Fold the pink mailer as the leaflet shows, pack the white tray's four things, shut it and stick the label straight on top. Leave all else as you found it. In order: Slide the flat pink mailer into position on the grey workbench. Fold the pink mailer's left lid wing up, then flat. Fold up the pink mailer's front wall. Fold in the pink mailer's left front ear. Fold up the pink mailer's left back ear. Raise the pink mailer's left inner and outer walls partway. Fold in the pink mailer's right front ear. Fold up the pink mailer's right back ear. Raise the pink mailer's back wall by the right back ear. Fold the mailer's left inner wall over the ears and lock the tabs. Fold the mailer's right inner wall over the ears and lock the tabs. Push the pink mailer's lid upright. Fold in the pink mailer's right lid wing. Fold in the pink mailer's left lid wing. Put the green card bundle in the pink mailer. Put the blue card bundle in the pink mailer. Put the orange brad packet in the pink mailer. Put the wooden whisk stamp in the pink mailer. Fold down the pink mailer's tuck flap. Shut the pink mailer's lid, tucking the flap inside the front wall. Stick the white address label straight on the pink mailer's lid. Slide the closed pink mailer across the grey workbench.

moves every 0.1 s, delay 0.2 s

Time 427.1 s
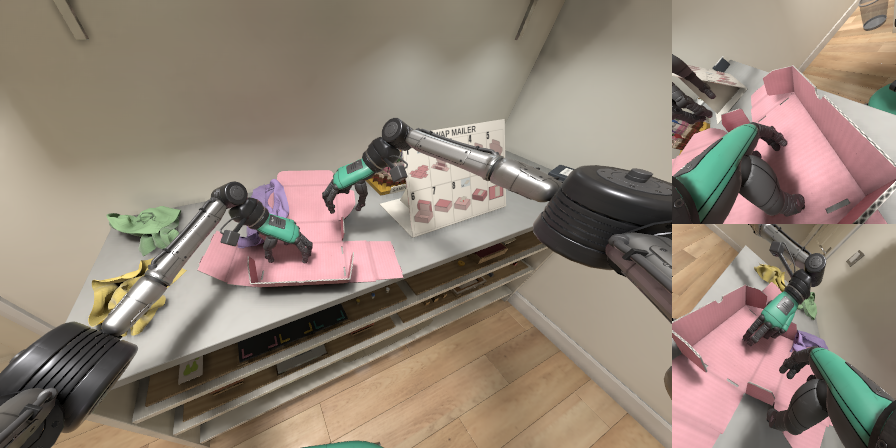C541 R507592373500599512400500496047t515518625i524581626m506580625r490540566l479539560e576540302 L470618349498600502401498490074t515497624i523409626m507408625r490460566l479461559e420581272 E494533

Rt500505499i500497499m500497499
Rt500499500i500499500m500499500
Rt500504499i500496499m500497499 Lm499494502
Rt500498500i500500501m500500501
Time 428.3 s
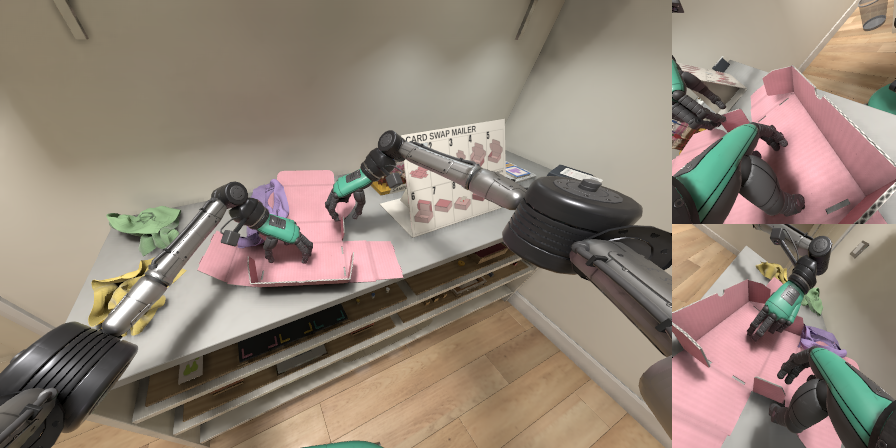C541 R507602374500600503400500496037t515521624i524573625m506573626r490540566l479539560e568545304 L470618349497600502401498490073t515497624i524411625m506408625r490460566l479461559e420581272 E494533

R500515503 Li500499500
hold
R500504502 Li499499500
Li499499500m499496503
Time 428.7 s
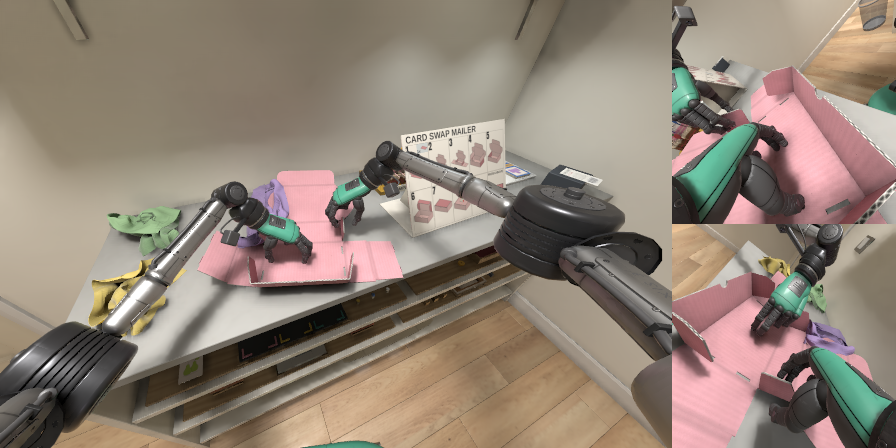C541 R507607374500600503400500496037t515521624i524573625m506573626r490540566l479539560e567548304 L470618349498600501401498490073t515497624i524410625m506409625r490460566l479461559e420581272 E494533

Li499498500
hold
Li500499500
R499502503
R499503505
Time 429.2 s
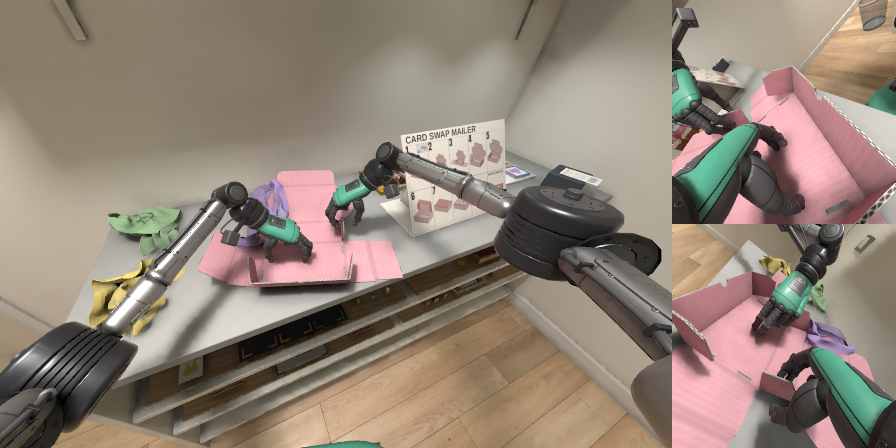C541 R507607374500600503400500496037t515521624i524573625m506573626r490540566l479539560e567548304 L470618349498600502401498490074t515497624i523409625m506409625r490460566l479461559e420581272 E494533

Li500501500
hold
hold
R499500501t500505500i500495500m500493499 Lm500496502
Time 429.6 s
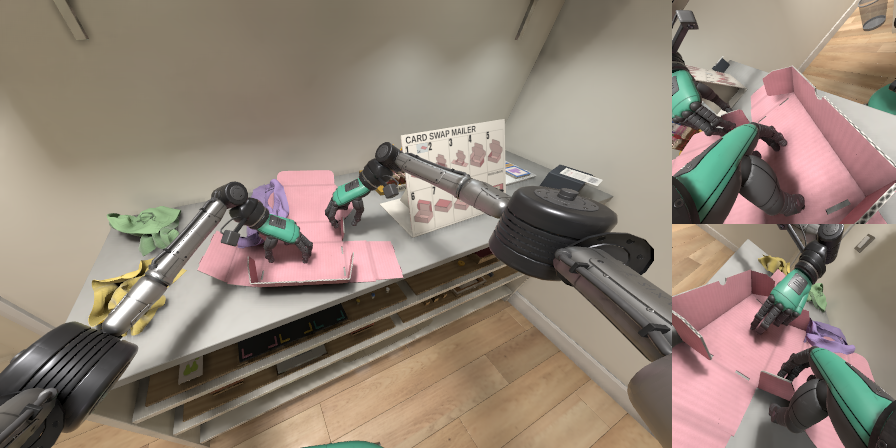C541 R507608375500600503400500496037t515521624i524573625m506573626r490540566l479539560e565548304 L470618349498600502401498490073t515497624i523409625m506409625r490460566l479461559e420581272 E494533

R498499500500500501500t500511500i500489500m500488499
Rt500506500i500494500m500495500
Rt501510498i499496499m500496499r500500499l500500499
Rt499500500i500498500m500498500r500500499l501500500 Li501500500
Rt500502500i500496500m500496500r500499500 Lm500496503
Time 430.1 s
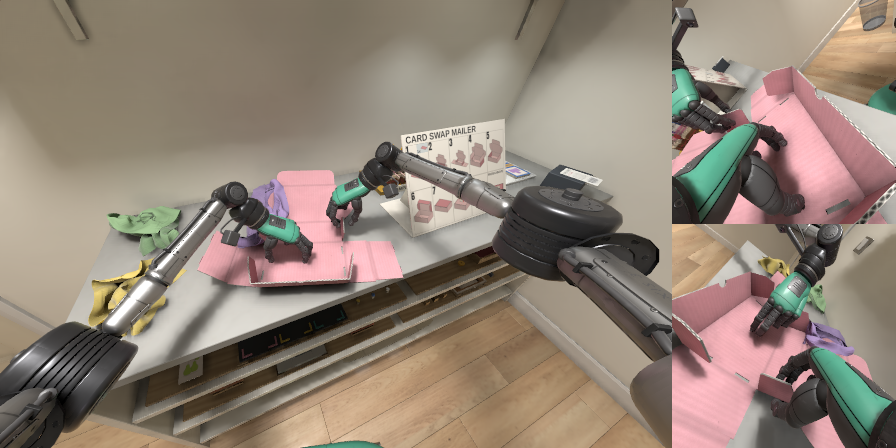C541 R506607374499600504400500496020t515529624i524565625m506565625r490540566l479539560e567548304 L470618349498600501401498490073t515497624i523409625m506409625r490460566l479461559e420581272 E494533

Rm500496501r500500501 Li501501500
Rt500503500i500496500m500496500
Ri500496500m500495500
Rt500503501i500496501m500495500
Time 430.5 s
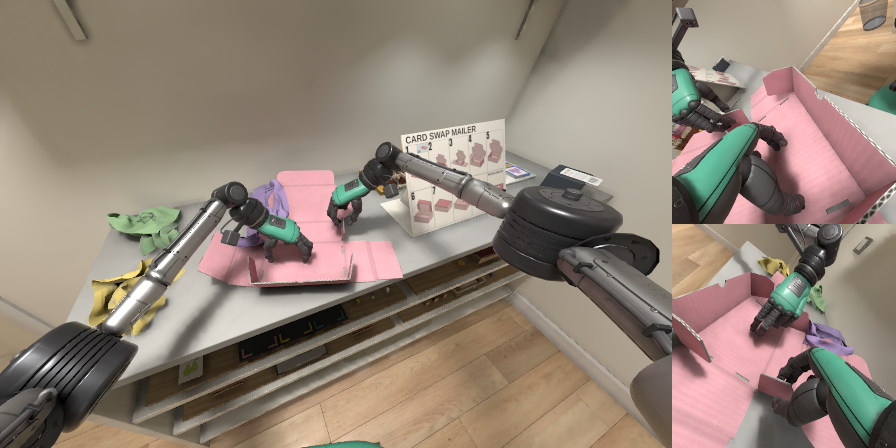C541 R506607374499600504400499496014t515532624i523561625m506560625r490540566l479539560e567548304 L470618349498600501401498490073t515497624i524409625m507409625r490460566l479461559e420581272 E494533

Rt500503501i500496500m500495500 Lm499496503
Rt500504500i500494500m500495500
Rt500506500i500494500m500495500 Li500501501
Rt500504499m500499499
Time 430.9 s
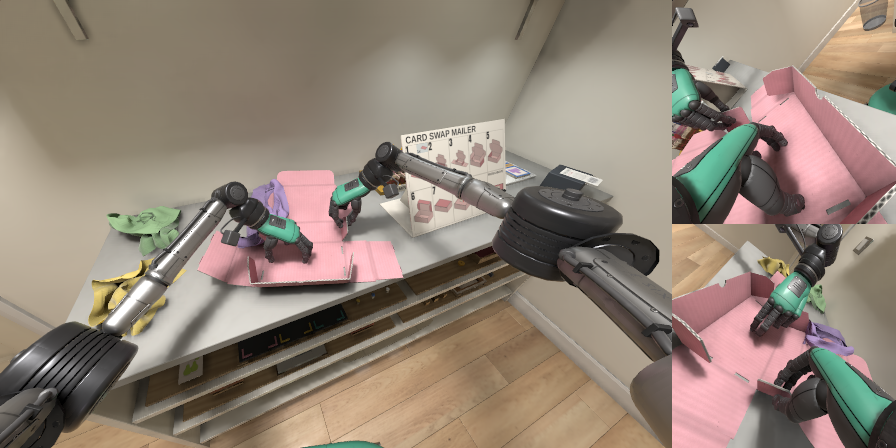C541 R506607374499600504400499496005t515535625i524556626m506554626r490540567l479539560e567548304 L470618349497600502401498490073t515497624i524409625m506409625r490460566l479461559e420581272 E494533

Rt502518493i498492496m499491495r500500498l500500498 Li499500500
Rt504532484i496486492m498484490r500500497l500500497
Rt506539477i495482489m498480487r500500497
Rr500500497l501500497
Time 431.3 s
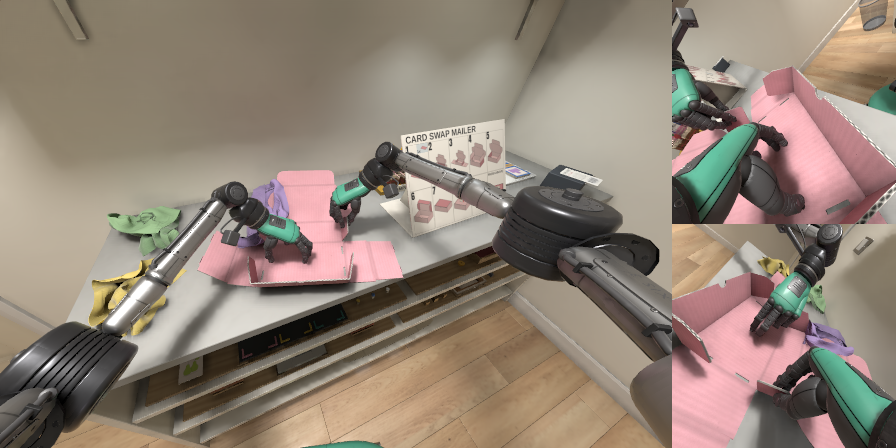C541 R506607374499600504400499496000t515539624i523552626m506553625r490540565l479539559e567548304 L470618349498600501401498490073t515497624i524409626m506409625r490460566l479461559e420581272 E494533

Rt505538478i496481490m497479487r500500497
Rr500500497l501500498
Rr500500497l500500498
R501501502
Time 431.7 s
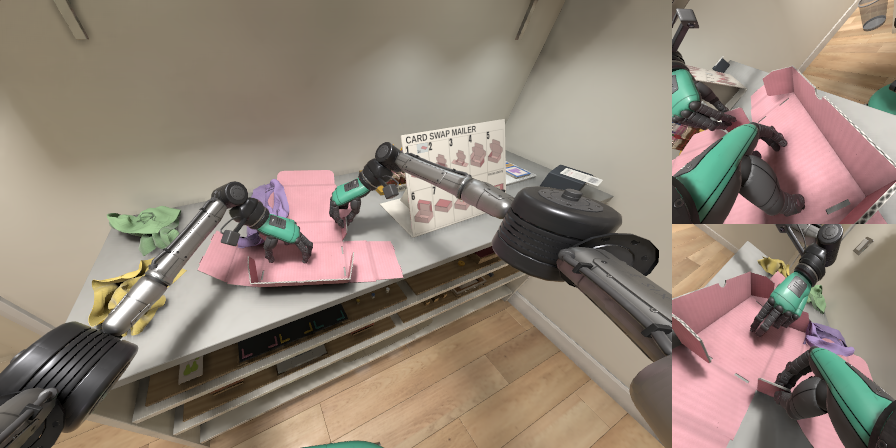C541 R506607374499600504400499496000t515540624i523552625m506553625r490540561l479539555e567548304 L470618349498600502401498490073t515497624i523409625m506409625r490460566l479461559e420581272 E494533

R501499496504500499500t506537478r500501497l500500498e519495497 Lm500496502
R502498489508500500500e536493492
R502499483510500500500 Li501500500
R501500482510500500500r499501499l500501499
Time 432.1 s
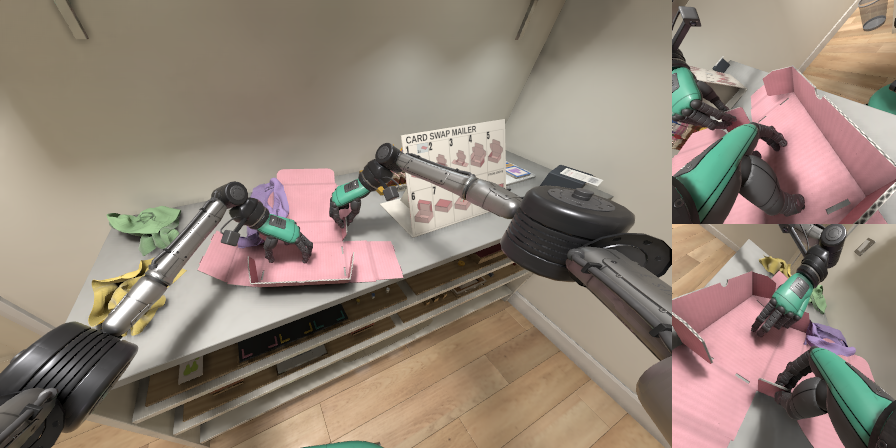C541 R506607372499600510400500495000t515540623i523552625m506553625r491540558l479539553e574547302 L470618349498600501401498490074t515497624i523409625m507408625r490460566l479461559e420581272 E494533

R500503481510500500500 Lm499497502
R500505481509500501500
R501508481509500501500r500501499l500501499
R502510482509500500500
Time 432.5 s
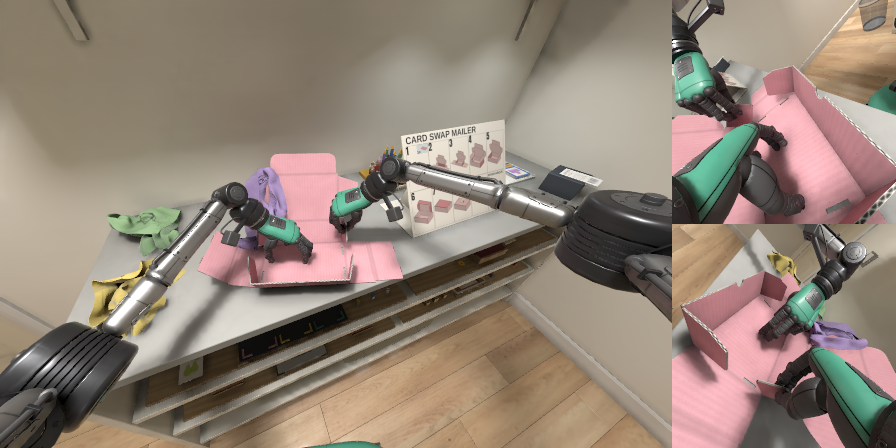C541 R506607366499597526400500495000t514540624i523551625m506552624r490541557l479540552e587546297 L470618349498600501401498490074t515497624i524409625m507408625r490460566l479461559e420581272 E494533

R502513482509500500500 Lm499498503
R501514484508500500500
R501512489504500500500
hold
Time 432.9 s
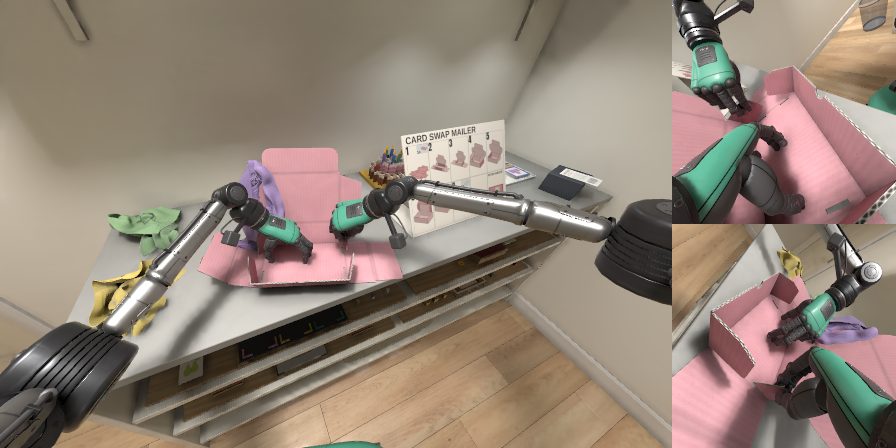C541 R506609360498591540400500495000t514540624i523551625m505552624r490542556l478541551e595545293 L470618349498600501401498490073t515497624i524409625m507409625r490460566l479461559e420581273 E494533

R501506498t508539477m499480489r500501499l500501500 Lm499498503
hold
hold
hold
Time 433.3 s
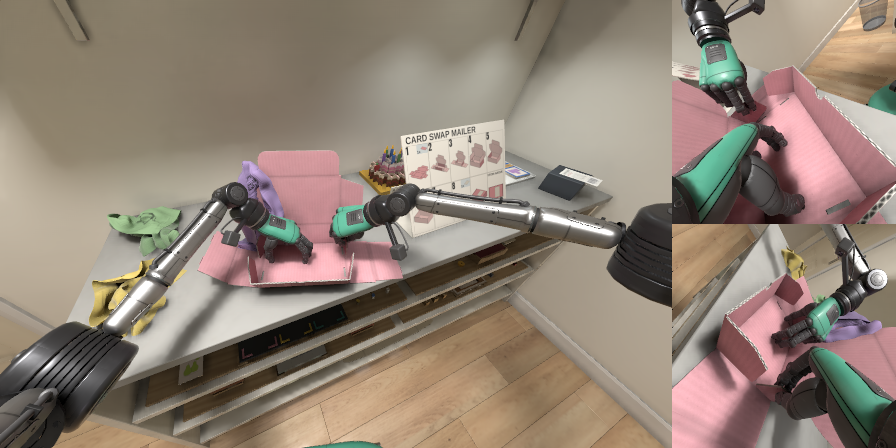C541 R507610359497591542400499495000t513540624i523551625m506552624r490543556l478542551e596545292 L470618349498600501401498490073t515497624i524409625m507409625r490460566l479461559e420581272 E494533

R500507499
R500508500e498498502 Lm498498503
R501509501
R501510503 L497516499
hold
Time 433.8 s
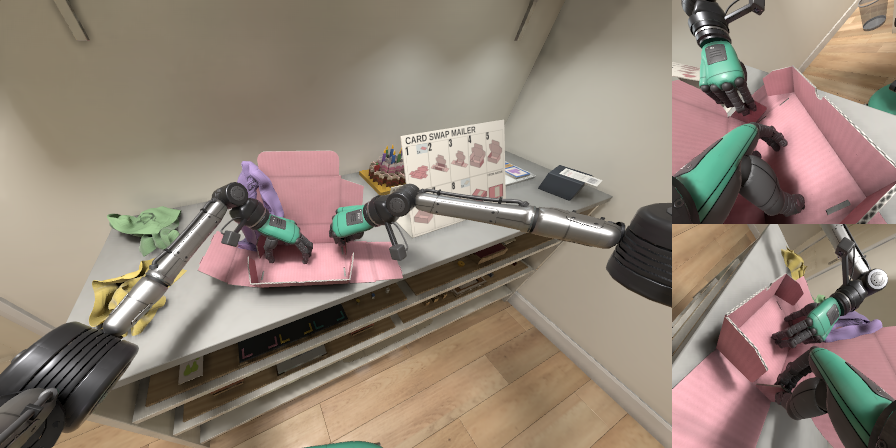C541 R506610359497591542400499495000t513540624i523551625m506552624r490543556l478542551e595545293 L470618349498600502401498490073t515497624i524410625m506409625r490460566l479461559e420581273 E494533

hold
Lm500498502
hold
L497515500m501498502
L497506499
L498494498
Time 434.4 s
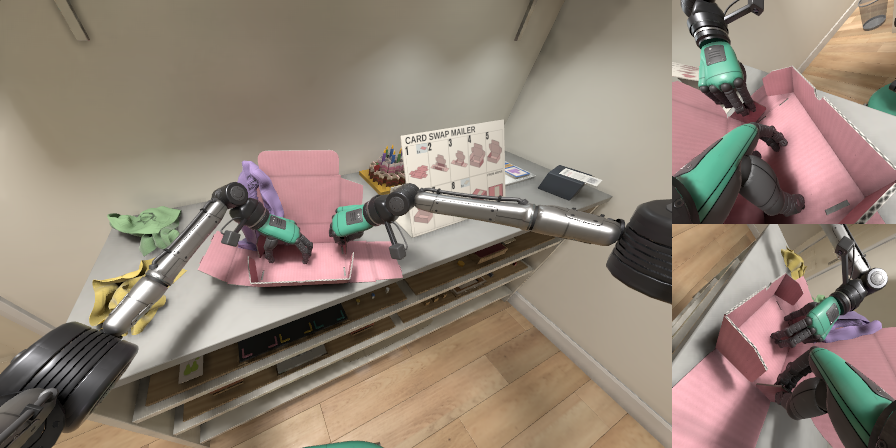C541 R506610360497591542400499495000t514540624i523551624m506552624r490543556l478542551e595545293 L470618349497600502401498490074t515497624i524409625m505409625r490460566l479461559e420581273 E494533

L499482498
L500471499m501501500
L500467497m500502499
L500468495m500502498
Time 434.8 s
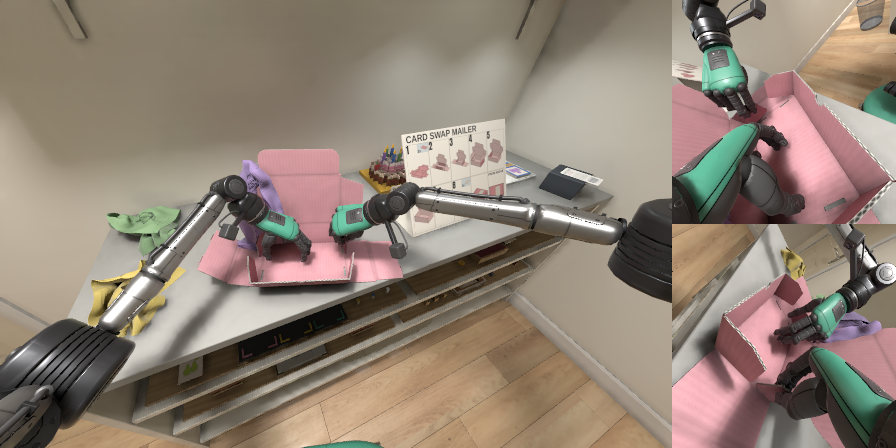C541 R506610359497591542400499495000t514540624i523551624m506551624r490543556l478542551e595544293 L469611348494600500401494490074t515497624i524409625m506407627r490460566l479461559e419579273 E494533

L499479496
hold
hold
hold
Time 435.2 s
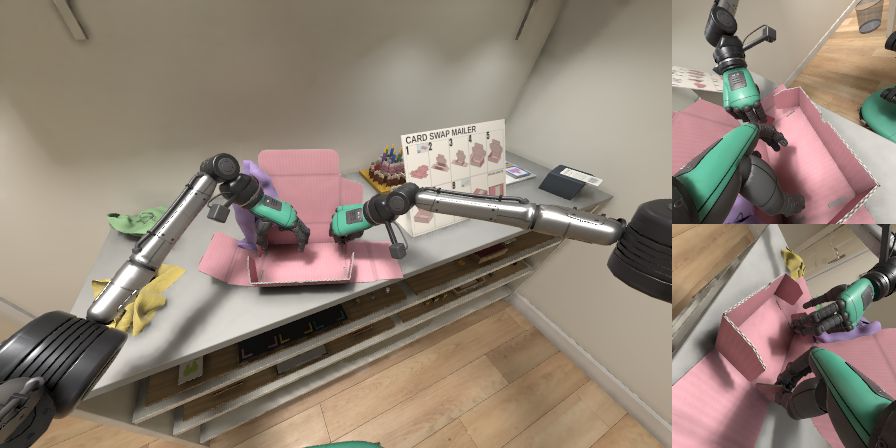C541 R506610359497591542400499495000t514540624i523551624m506551624r490543556l478542551e595544293 L469602346493600500401493490073t515497624i524409625m506409625r490460566l479461559e418577274 E494533

L501501502500500500500
hold
L500494499500499499500t500494500i500505500m500505500
L500479495501498498500
L502472494503495496500t500494500i500505500m500505500
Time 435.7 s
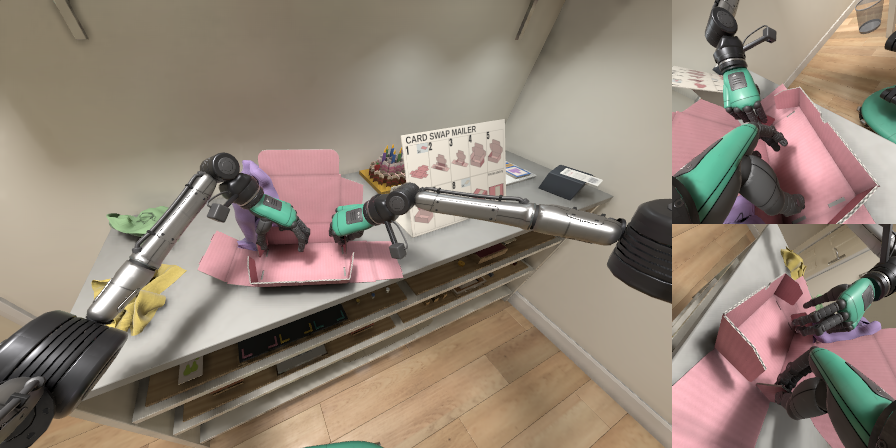C541 R506610359497591542400499495000t514540624i523551624m506551624r490543556l478542551e595544293 L469601345493600500401493489071t515496624i524410625m506410625r490460566l479461559e417577274 E494533

L505479500505491491500t500495500i500505500m500505500
L508489505507488488500t500495500i500505500m500505500
L510494509508487487500t500496500i500505500m500505500
L511494509508487487500t500496500i500505500m500505500
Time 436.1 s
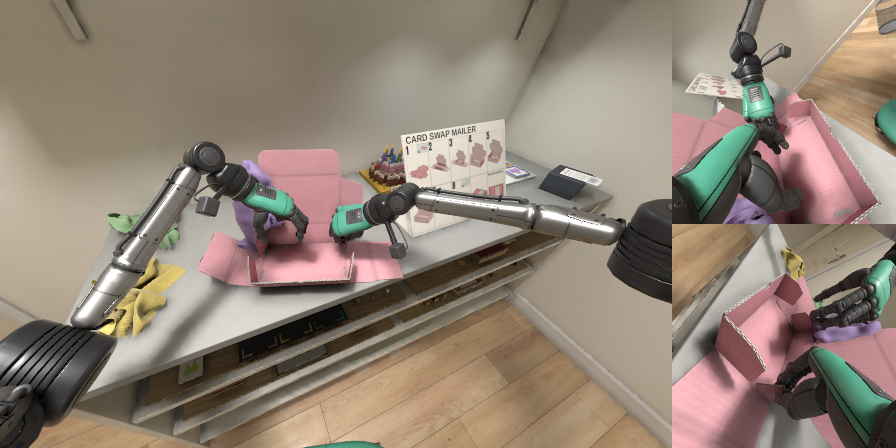C541 R506610359497591542400499495000t514540624i523551624m506551624r490543556l478542551e595544293 L471592345504600507403506478056t515489624i524418625m506417625r490460566l479461559e415579271 E494533

L511494509508487486500t500496500i500505500m500505500
L512494509508487486500t500496500i500505500m500505500
L512494510508487487500t500496500i500505500m500505500
L513493511508487487500t500496500i500505500m500505500
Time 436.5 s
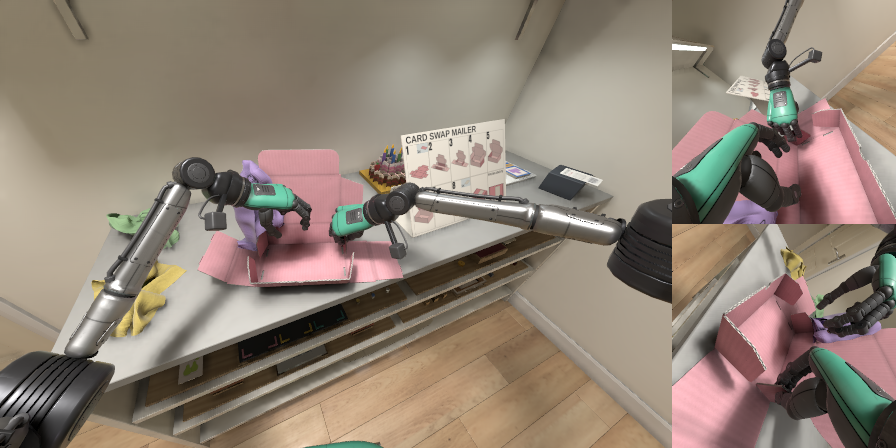C541 R506610359497591542400499495000t514540624i523551624m506551624r490543556l478542551e595544293 L476588348521596521412527462045t515484624i524424625m506424625r490460566l479461559e415586264 E494533

L514493511508487487500t500496500i500505500m500505500
L515492511508486487500t500496500i500505500m500505500
L516492511508486487500t500496500i500505500m500505500
L518491512509487487500t500496500i500505500m500505500
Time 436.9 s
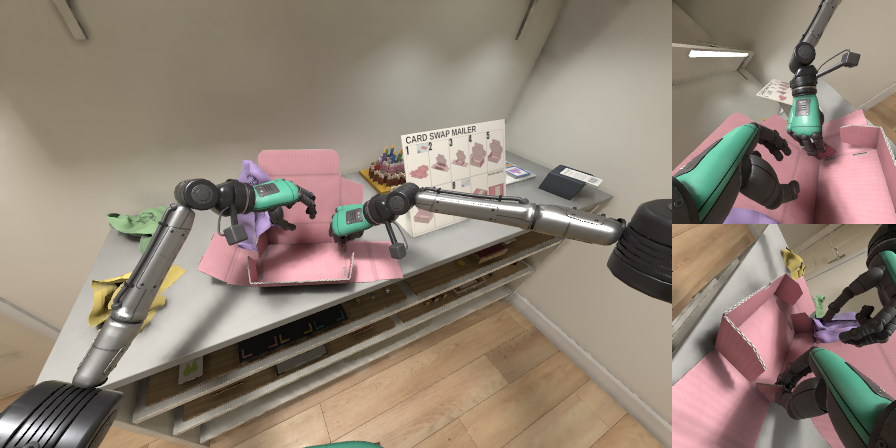C541 R506610359497591542400499495000t514540624i523551624m506551624r490543556l478542551e595544293 L482584353532587536427547450034t515479624i524430625m506430625r490460566l479461559e420593258 E494533

L519491514509487486500t500496500i500505500m500505500
L521490515508486487500t500496500i500505500m500505500e520510492
L523488517508486487500t500496500i500505500m500505500e517505497
L523487518508489489500t499496500i500506500m500505500e515502503
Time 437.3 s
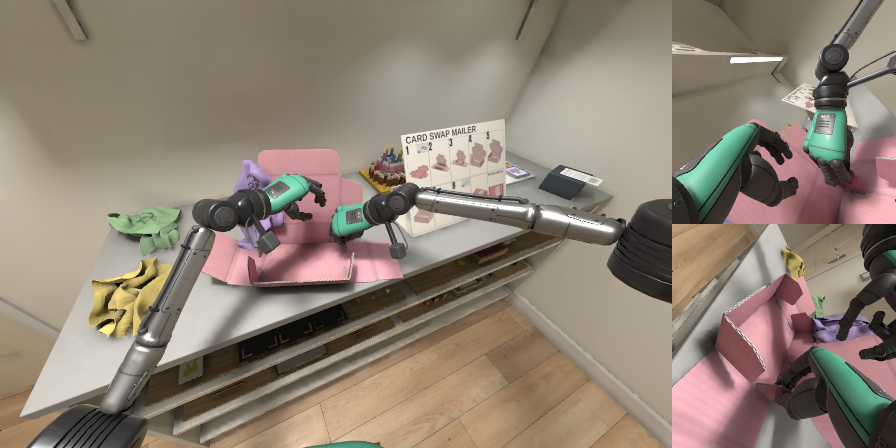C541 R506610359497591542400499495000t514540624i523551624m506551624r490543556l478542551e595544293 L490579359539575553449566445023t516474624i524437625m506436625r490460566l479461559e428598254 E494533

L518491519506492492500t499496500i500506500m500505500e512499507
L511496520503495495500t500495500i499506500m500505500e504494512
L504500521t500495500i499506500m500505500e494489515
L500502517t500495500i500506500m500505500e490489514
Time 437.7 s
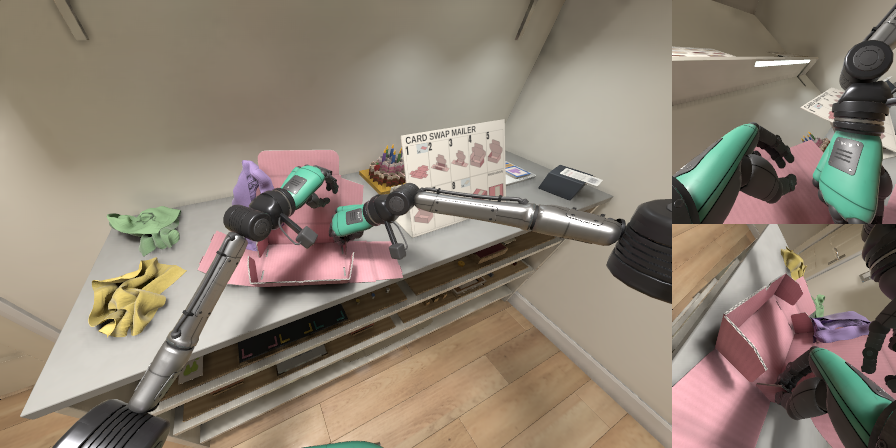C541 R506610359497591542400499495000t514540624i523551624m506551624r490543556l478542551e595544293 L498575366541565564464576445011t515469624i524444626m506443625r490460566l479461559e432598257 E494533

L498502510t500495500m500505500
Lt500495500
Lt500495500
Lt500495500
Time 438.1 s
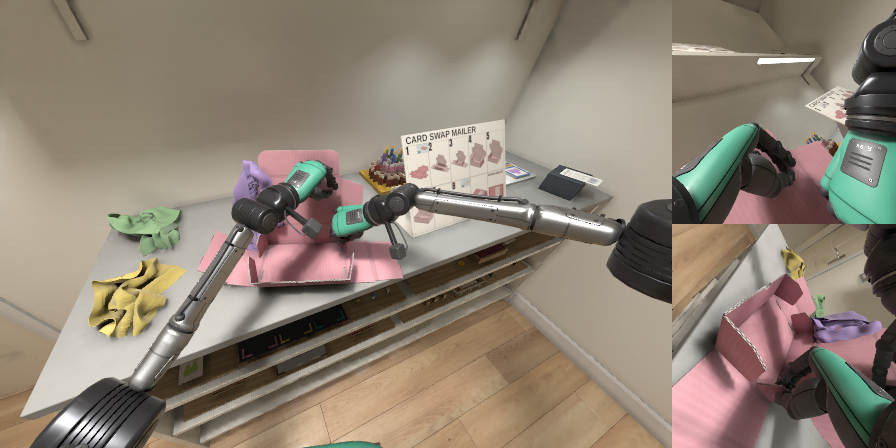C541 R506610359497591542400499495000t514540624i523551625m506551624r490543556l478542551e595544293 L498575370541565564465576445000t515463624i524449626m506449626r490460566l479461559e430595260 E494533

hold
Lt501491497i498505498m500505498r500500499l500499499
L501502503t502481492i497510496m499510495r500500497l501499498
Lt504471485i496515493m498514492l501500497
L500502503t506464478i494519490m498517488r500500497l501500497
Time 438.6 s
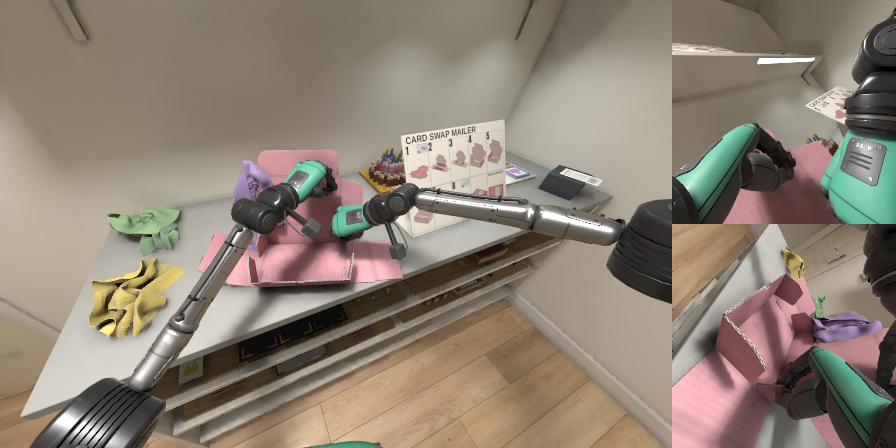C541 R506610359497591542400499495000t514540624i523551624m506551624r490543556l478542551e595544293 L498575370541565564465576445000t515458624i524450625m506450625r490460566l478461559e430595260 E494533

Lt506463477i496521489m498517488r500500497
Lt506464477r500500497l500500498
Li495520489r500500497l500500498
L500502509499501501500r500499497l500499498
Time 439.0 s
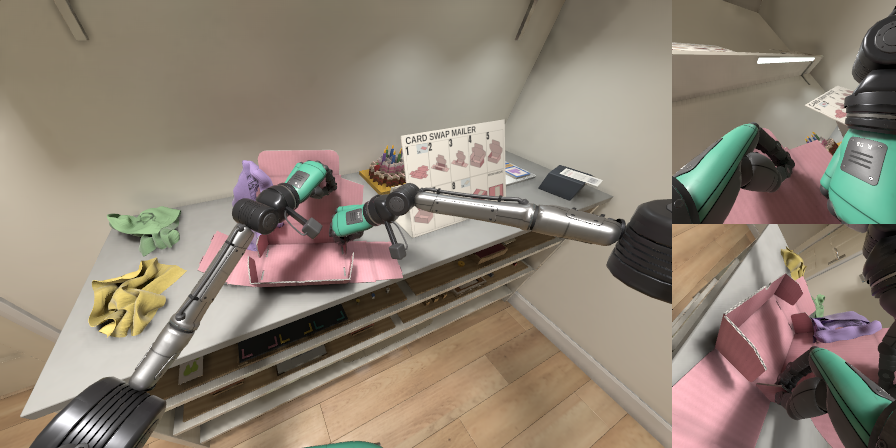C541 R506610359497591542400499495000t514540624i523551624m506551624r490543556l478542551e595544293 L498575371541565564465576445000t515454622i523451625m506453624r490460562l479461555e430595261 E494533

L499503518498502501500t506467479r500499497l500499498
L498504523497503502500l500499498
L497505522496503502500r500499498l500499498
L497506521496503502500
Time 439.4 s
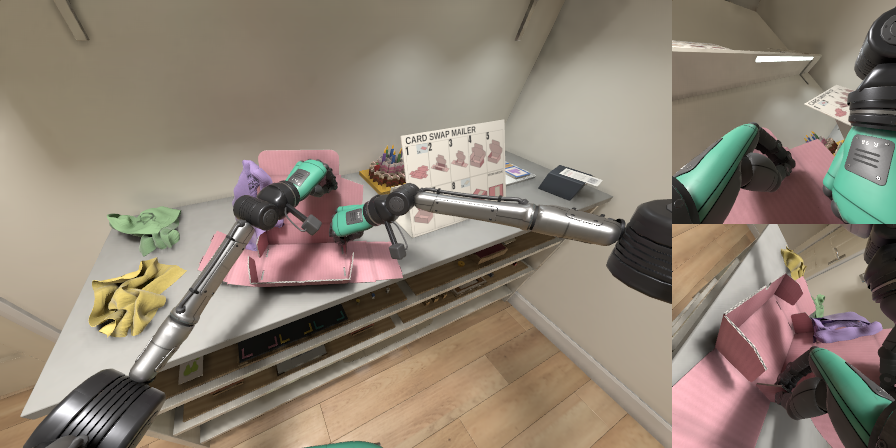C541 R506610359497591542400499495000t514540624i523551624m506551624r490543556l478542551e595544293 L497576375541567562463575445000t515453622i523450625m506453624r490459558l478460553e428591266 E494533

L496507520497502502500r500499499l500499499
L496509520497502503500r500499499
L497510519496503503500r500499499
L498507513r499499499
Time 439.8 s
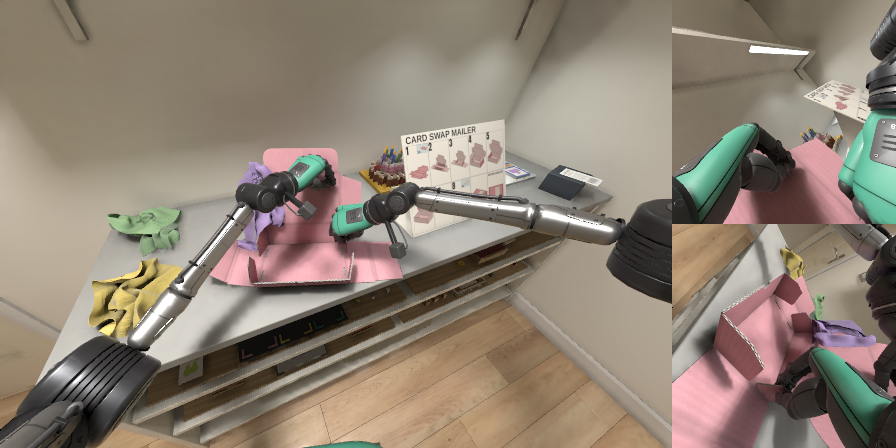C541 R506610360497591542400499495000t513540624i523551624m506552624r490543556l478542551e595544293 L496578382541571557458571443000t515453622i523450625m506453623r490458557l478458551e426584272 E494533

hold
L499502502
hold
hold
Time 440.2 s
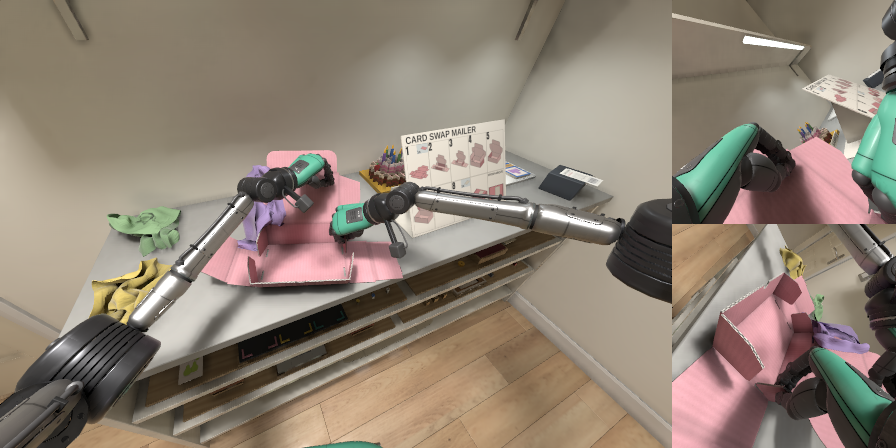C541 R506609360497591542400499495000t513540624i523551624m506552624r490543556l478542551e595544293 L496580386541573554455568442000t515453622i523450625m506453623r490457556l478458551e426581275 E494533

L500505508499500501500
L499510516498501501500
L497513520497502502500
L496514519496502503500
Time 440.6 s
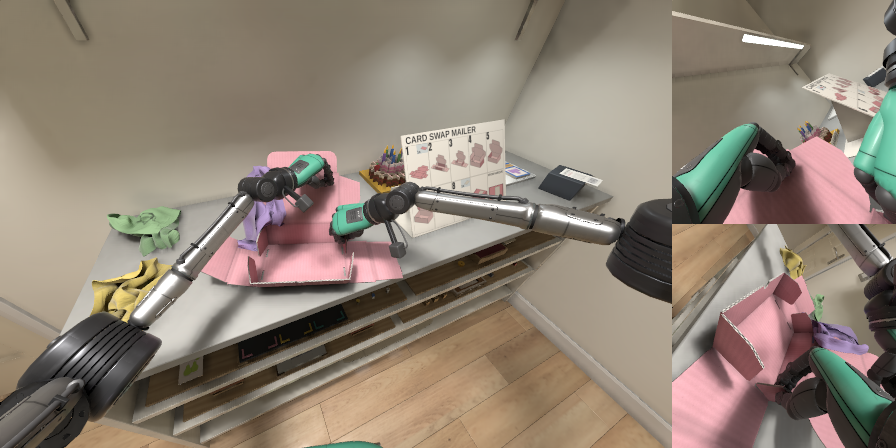C541 R506609360497591542400499495000t513540624i523551624m506552624r490543556l478542551e595544293 L495582389541574553454567441000t515453622i523450625m506453623r489457556l478458551e427579277 E494533

L496515516495502504500
L495516514495502504500
L495517513495503504500
L494517512495503504500
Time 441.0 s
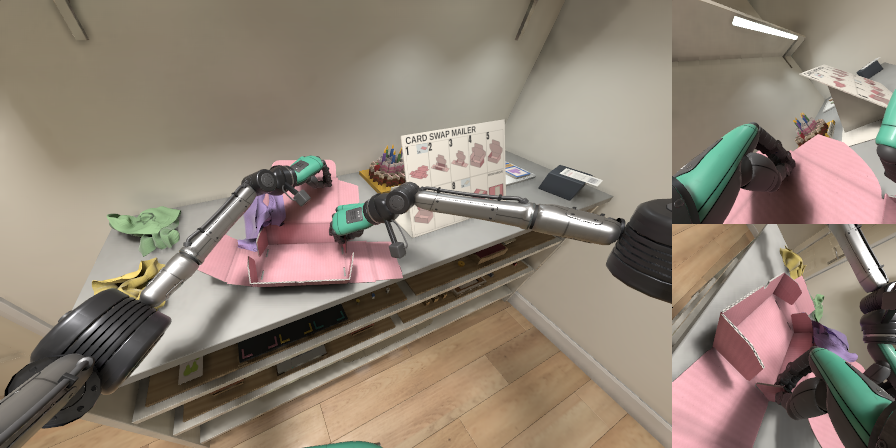C541 R506610360497591542400499495000t513540624i523551624m506552624r490543556l478542551e595544293 L494588395539579547449561439000t515453622i523450625m506453623r489457556l478458551e431573281 E494533

L496513509496502503500
L498507505
L500503502499500501500
hold
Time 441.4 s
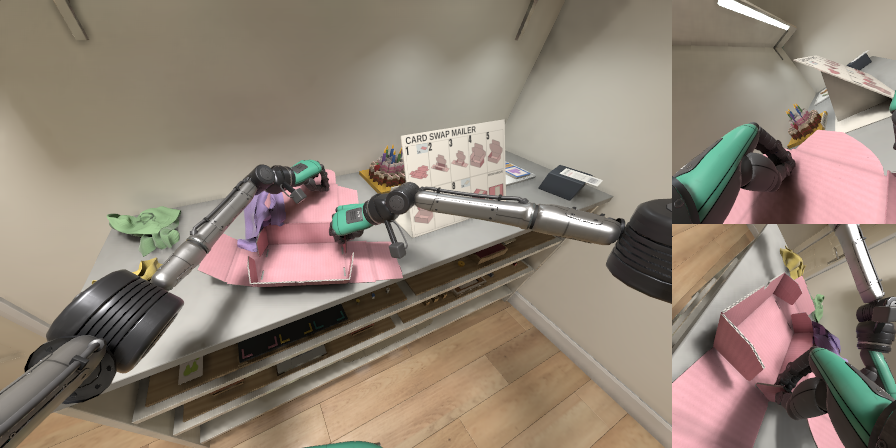C541 R506610360497591542400499495000t513540624i523551624m506551624r490543556l478542551e595544293 L492593397537583542445556438000t515453622i523450625m506453623r489457556l478458551e435569284 E494533

hold
L497512504499499501500
L494521506499498501500
L492526504498499501500
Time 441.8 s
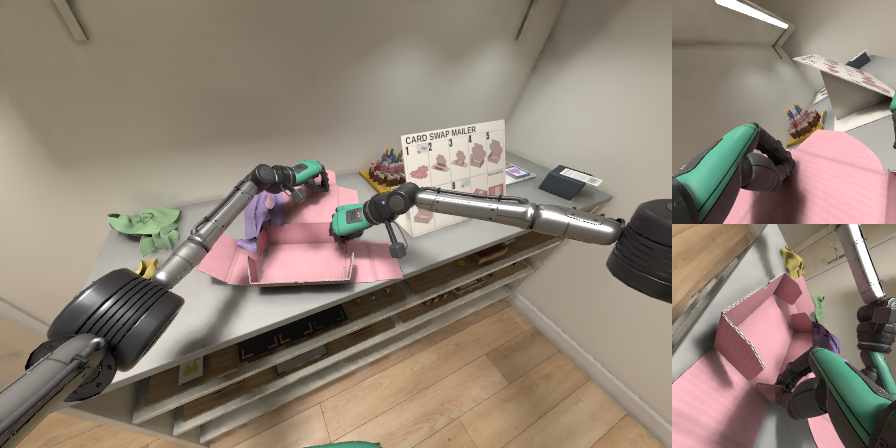C541 R506610360497591542400499495000t513540624i523551624m506551624r490543556l478542551e595544293 L491594398536584541445555437000t515453622i523450625m506453623r489457556l478458551e435569285 E494533

L493525501497501502500
L493524499497502503500
L494520498497501502500
L497513498
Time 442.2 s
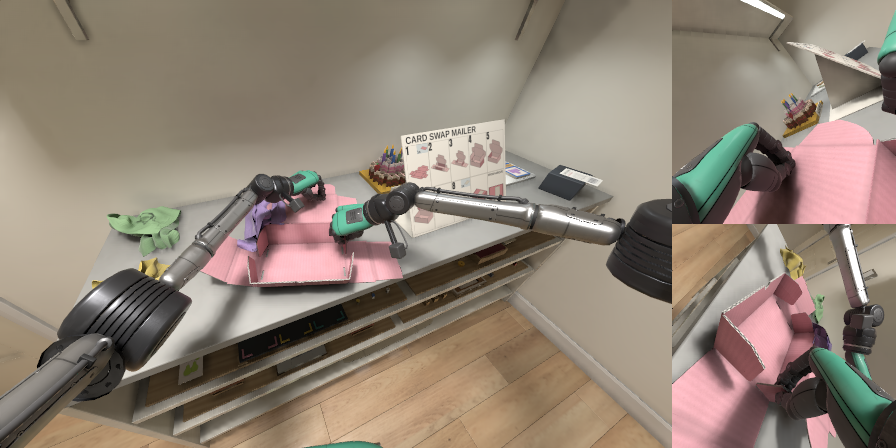C541 R506610360497591542400499495000t513540624i523551624m506551624r490543556l478542551e595544293 L488604398533586539443551436000t515453622i523450625m506453624r489457556l478458551e438569285 E494533

L499506500499500501500
hold
hold
hold
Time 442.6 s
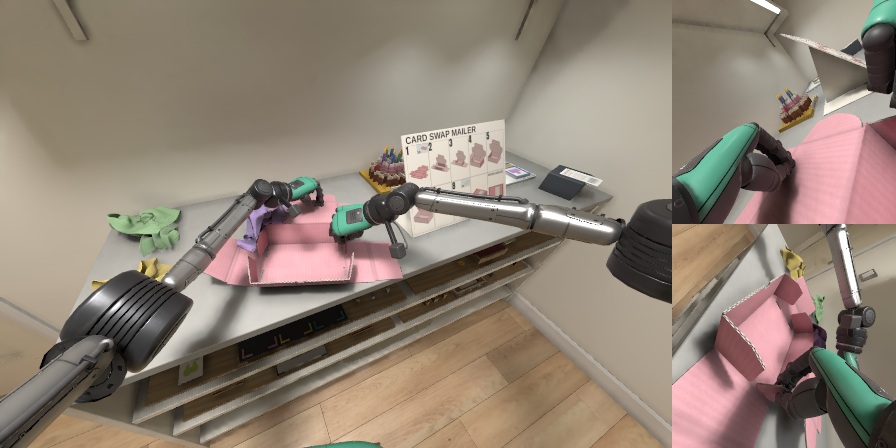C541 R506610360497591542400499495000t513540624i523551624m506551624r490543556l478542551e595544293 L487607397532587537442549435000t515453622i523450625m506453623r489457556l478458551e438570285 E494533

hold
L503492503501500499500
L506482504502499497500
L508475503504498497500
L508475501504498497500
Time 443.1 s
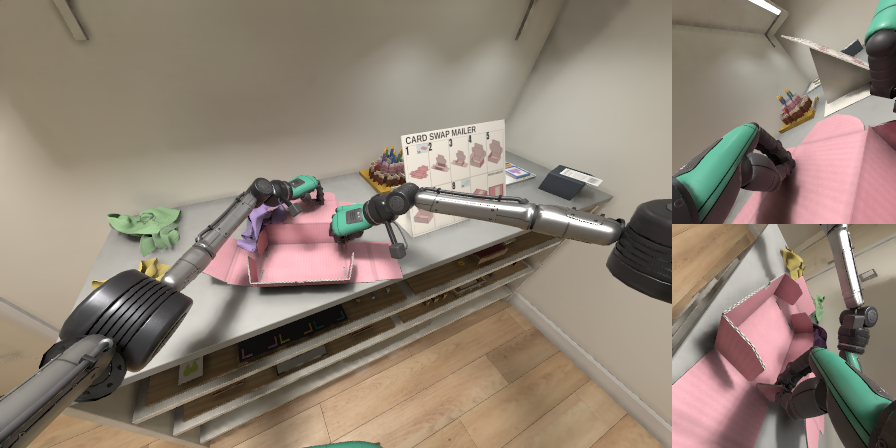C541 R506610359497591542400499495000t513540624i523551624m506551624r490543556l478542551e595544293 L489603398534586539443551435000t515453622i523450625m506453623r489457556l478458551e437570285 E494533

L508474498504498496500
L506474494504498496500
L496476485501499499500e473505491
L485478477497501502500e464503489
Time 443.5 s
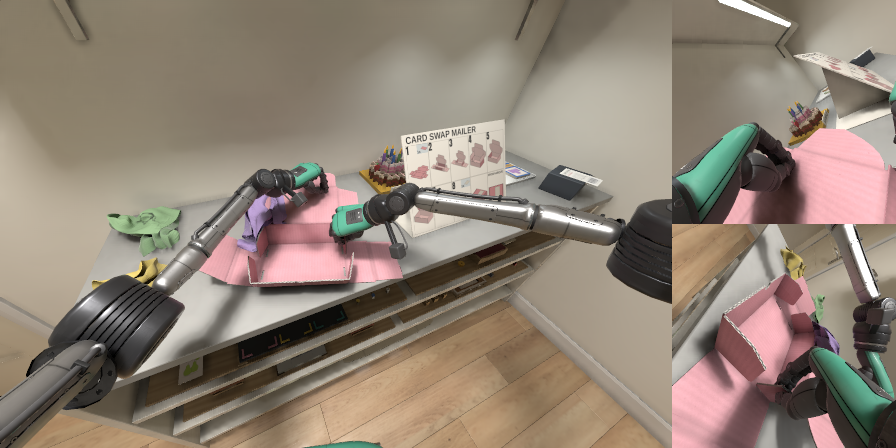C541 R506610359497591542400499495000t514540624i523551624m506551624r490543556l478542551e595544293 L492592397537582545448558437000t515453622i523450625m506453623r489457556l478458551e433572283 E494533

L476479471494501504500e462500487
L473479469493502505500
L473478469493502506500
L474481470493502505500
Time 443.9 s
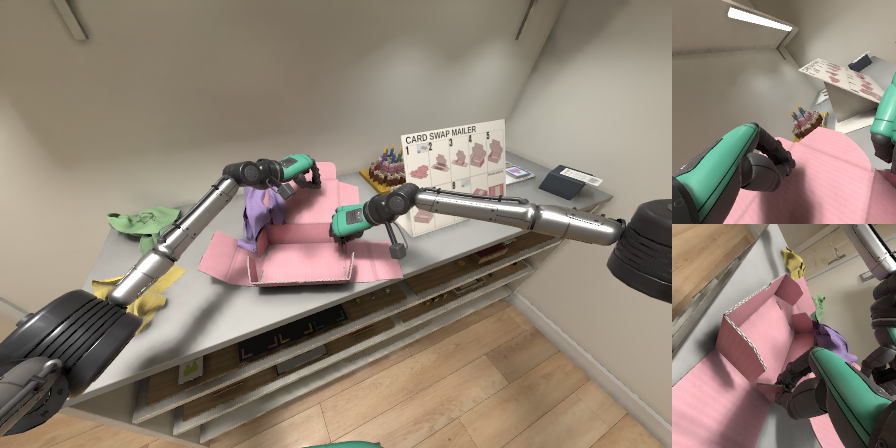C541 R506610359497591542400499495000t514540624i523551624m506551624r490543556l478542551e595544293 L484582385533585540445552435000t515453622i523450625m506453623r489457556l478458551e418573277 E494533

L479485476494502504500
L484490484495501503500
L492494493497501502500
L497498499
